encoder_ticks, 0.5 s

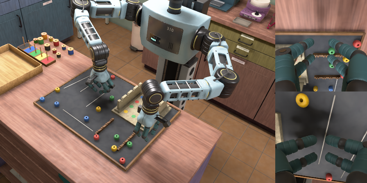R joints 101 35 -106 103 -84 76 -35, 465 -99 54, 3 4 -100, 19 -98 -4, 12, tips 18 -14 109, 19 14 109, -19 15 109, -19 -15 109. L joints 90 41 -84 78 -92 96 37, 558 235 101, 0 0 -100, 100 0 0, 26, tips 19 21 131, 19 -21 131, -19 -21 131, -19 21 131. Torso joints 683. Base. Camera 1174 576 949, -62 -41 -67, -61 79 8
3198,2445,847,3216,1097,2914,1651,12,18,-14,109,19,14,109,-19,15,109,-19,-15,109,3069,2510,1095,2934,1004,3139,2469,26,19,21,131,19,-21,131,-19,-21,131,-19,21,131,683,0,0,2048

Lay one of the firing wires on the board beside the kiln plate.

3203,2427,830,3182,1113,2935,1755,5,18,-11,107,19,9,107,-19,11,107,-19,-10,107,3066,2511,1094,2935,1002,3136,2469,26,19,22,130,19,-21,131,-19,-21,131,-19,21,131,685,0,0,2048
